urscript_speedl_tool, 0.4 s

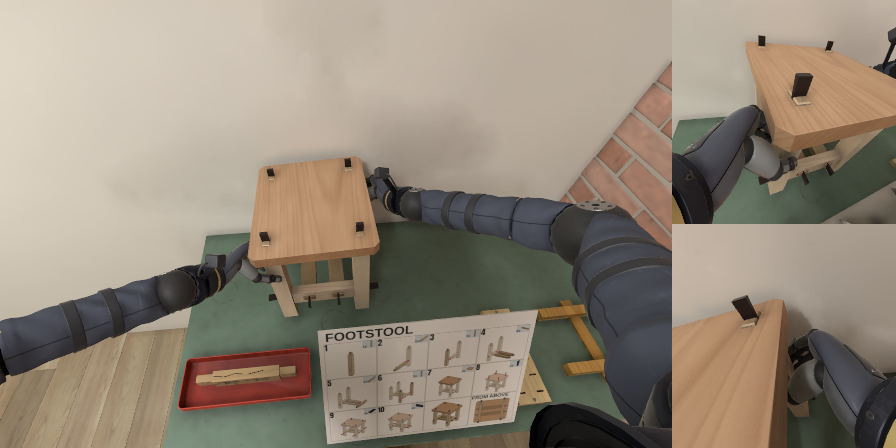R 42 620 593, -74 66 14, 20 1 98, 32, tips 15 24 124, 20 70 125, 3 73 125, -13 70 121, -28 68 109. L -133 616 369, 75 66 5, 7 0 -100, 30, tips 15 -24 124, 19 -69 126, 3 -68 126, -12 -68 121, -27 -65 109. Base. Head -11 51. Camera 835, 0 78 63, 100 0 0

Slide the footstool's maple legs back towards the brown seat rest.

speedl(in_tool([0.000, 0.000, 0.000, 0.00, 0.00, 0.00]), a=5) # right
rq_move(210) # right
set_thumb([0.000, 0.000, 0.000]) # right
set_index([0.000, 0.000, 0.000]) # right
set_middle([0.000, 0.000, 0.000]) # right
set_ring([0.000, 0.000, 0.000]) # right
set_little([0.000, 0.000, 0.000]) # right
speedl(in_tool([0.000, 0.000, 0.000, 0.00, 0.00, 0.00]), a=5) # left
rq_move(214) # left
set_thumb([0.000, 0.000, 0.000]) # left
set_index([0.000, 0.000, 0.000]) # left
set_middle([-0.001, 0.001, -0.004]) # left
set_ring([-0.003, -0.004, 0.000]) # left
set_little([0.000, 0.000, 0.000]) # left
set_base([0.000, 0.000, -0.053])
set_head([0.00, 0.00])
